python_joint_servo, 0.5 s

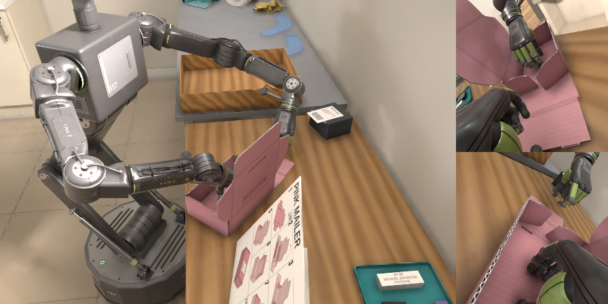R joints 66 39 -84 86 91 -46 -32, 509 -100 798, 0 1 -100, 34 94 1, 41, tips 15 19 124, 21 75 125, 4 74 125, -13 74 122, -28 75 109. L joints 68 27 -73 47 116 -70 -82, 580 144 823, 0 -15 -99, -3 99 -15, 26, tips 16 -18 107, 17 -75 108, 6 -44 74, -10 -40 66, -22 -39 60. Torso joints 399. Base. Camera 855 -857 1639, -33 71 -62, 92 39 -3
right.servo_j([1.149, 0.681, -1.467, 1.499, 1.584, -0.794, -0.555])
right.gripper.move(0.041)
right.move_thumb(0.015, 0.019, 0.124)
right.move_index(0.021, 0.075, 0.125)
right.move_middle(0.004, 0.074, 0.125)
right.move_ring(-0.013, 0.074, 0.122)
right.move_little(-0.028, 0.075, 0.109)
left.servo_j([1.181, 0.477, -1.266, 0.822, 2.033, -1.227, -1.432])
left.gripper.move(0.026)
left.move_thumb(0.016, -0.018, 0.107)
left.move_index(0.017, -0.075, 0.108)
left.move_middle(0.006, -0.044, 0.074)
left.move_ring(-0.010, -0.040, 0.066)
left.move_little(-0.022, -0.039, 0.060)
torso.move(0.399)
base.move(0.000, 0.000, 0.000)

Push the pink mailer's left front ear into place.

right.servo_j([1.061, 0.808, -1.413, 1.611, 1.517, -0.568, -0.413])
right.gripper.move(0.025)
right.move_thumb(0.015, 0.027, 0.124)
right.move_index(0.021, 0.067, 0.125)
right.move_middle(0.004, 0.064, 0.125)
right.move_ring(-0.013, 0.062, 0.122)
right.move_little(-0.028, 0.065, 0.109)
left.servo_j([1.128, 0.624, -1.314, 1.269, 2.014, -1.039, -1.213])
left.gripper.move(0.017)
left.move_thumb(0.016, -0.023, 0.107)
left.move_index(0.018, -0.065, 0.108)
left.move_ring(-0.010, -0.040, 0.067)
left.move_little(-0.021, -0.039, 0.060)
